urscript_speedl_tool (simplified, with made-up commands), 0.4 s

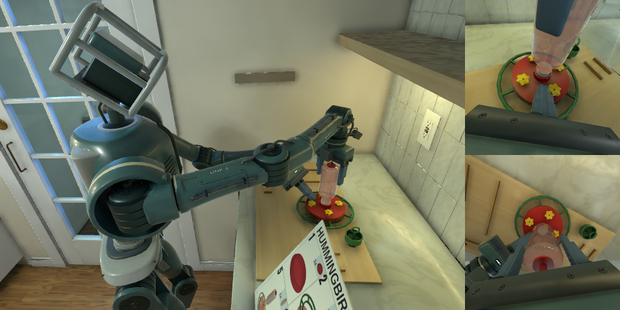R 294 517 724, 0 100 0, 57 0 -82, 71. L 254 628 752, 61 58 -54, -66 0 -75, 0. Base. Camera 687, -3 50 87, 100 6 0

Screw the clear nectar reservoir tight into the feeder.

right: speedl(in_tool([-0.001, 0.000, 0.001, 0.00, 0.00, 0.50]), a=5)
right: rq_move(133)
left: speedl(in_tool([0.000, 0.000, 0.000, 0.00, 0.00, 0.00]), a=5)
left: rq_move(255)
set_base([0.000, 0.000, 0.000])
